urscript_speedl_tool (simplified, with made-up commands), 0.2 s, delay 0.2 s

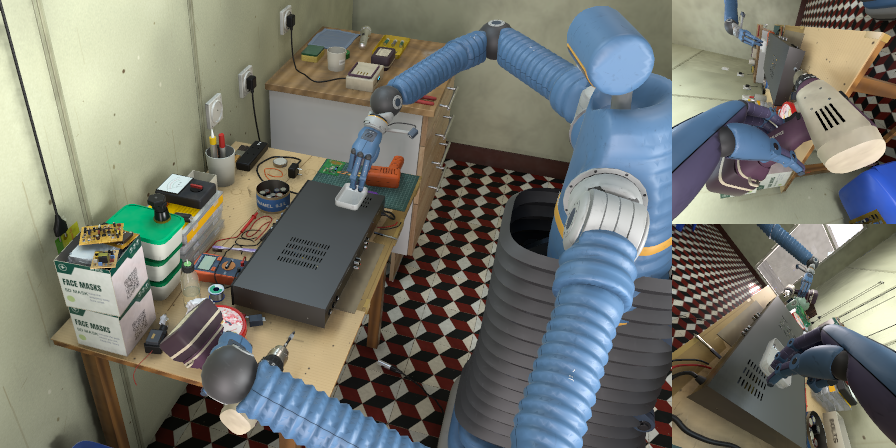R 87 956 1499, -22 96 -18, -35 -25 -90, 0, tips 15 34 144, 23 49 142, 6 49 143, -9 36 57. L -196 954 824, -47 85 24, -30 11 -95, 34, tips 11 -17 146, 24 -71 141, 6 -63 142, -9 -69 137. Camera 1071, 2 59 81, 100 -3 0

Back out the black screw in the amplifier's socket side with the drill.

right: speedl(in_tool([0.008, -0.018, 0.037, -0.02, 0.01, -0.02]), a=5)
right: rq_move(255)
right: set_thumb([0.000, 0.000, 0.000])
right: set_index([0.000, 0.000, 0.000])
right: set_middle([0.000, 0.000, 0.000])
right: set_ring([0.000, 0.000, 0.000])
left: speedl(in_tool([-0.001, -0.001, 0.000, 0.00, 0.00, 0.00]), a=5)
left: rq_move(212)
left: set_thumb([0.000, 0.000, 0.000])
left: set_index([0.000, 0.000, 0.000])
left: set_middle([0.000, 0.000, 0.000])
left: set_ring([0.000, 0.000, 0.000])
